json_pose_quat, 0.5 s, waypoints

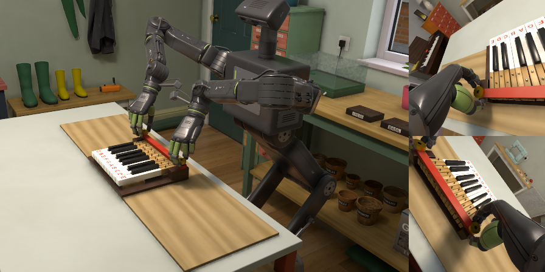R 435 -135 79, 1 0 -100, 90 43 1, 35, tips 15 22 124, 23 71 125, 6 72 126, -10 40 66, -21 39 59. L 439 131 82, 0 0 -100, -90 -43 0, 35, tips 15 -22 124, 24 -71 125, 6 -72 126, -10 -40 66, -22 -39 59. Base. Camera 1068 1142 675, -53 -75 -40, -83 56 4
{"right": {"position": [0.435, -0.135, 0.079], "rotation": [0.004, 0.534, 0.845, 0.001], "gripper": 0.035, "thumb": [0.015, 0.022, 0.124], "index": [0.023, 0.071, 0.125], "middle": [0.006, 0.072, 0.126], "ring": [-0.010, 0.040, 0.066], "little": [-0.021, 0.039, 0.059]}, "left": {"position": [0.439, 0.131, 0.082], "rotation": [0.000, 0.846, -0.532, -0.002], "gripper": 0.035, "thumb": [0.015, -0.022, 0.124], "index": [0.024, -0.071, 0.125], "middle": [0.006, -0.072, 0.126], "ring": [-0.010, -0.040, 0.066], "little": [-0.022, -0.039, 0.059]}, "base": [0.000, 0.000, 0.000]}

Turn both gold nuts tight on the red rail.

{"right": {"position": [0.436, -0.133, 0.080], "rotation": [0.004, 0.471, 0.882, 0.005], "gripper": 0.023, "thumb": [0.015, 0.024, 0.124], "index": [0.023, 0.063, 0.125], "middle": [0.006, 0.062, 0.125], "ring": [-0.010, 0.041, 0.065], "little": [-0.022, 0.039, 0.060]}, "left": {"position": [0.439, 0.132, 0.081], "rotation": [0.001, 0.884, -0.468, -0.002], "gripper": 0.022, "thumb": [0.015, -0.025, 0.124], "index": [0.024, -0.064, 0.125], "middle": [0.006, -0.062, 0.125]}, "base": [0.000, 0.000, 0.001]}
